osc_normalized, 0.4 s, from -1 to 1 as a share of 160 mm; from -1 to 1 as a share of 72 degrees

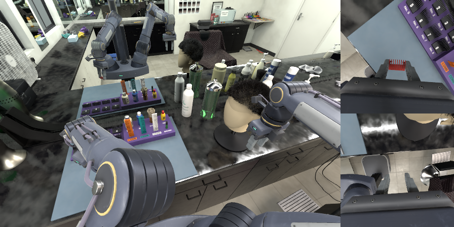R 260 -419 241, 0 1 -100, 0 -100 -1, 39. L 433 181 141, 15 17 -97, 77 -64 1, 43. Base. Camera 51 -26 683, 71 -21 -67, -29 -96 0

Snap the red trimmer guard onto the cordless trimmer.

[0.000, 0.000, 0.000, 0.000, 0.000, 0.000, 0.29, -0.515, 0.263, 0.380, -0.009, 0.019, -0.430, 0.32, 0.000, 0.000, 0.000]
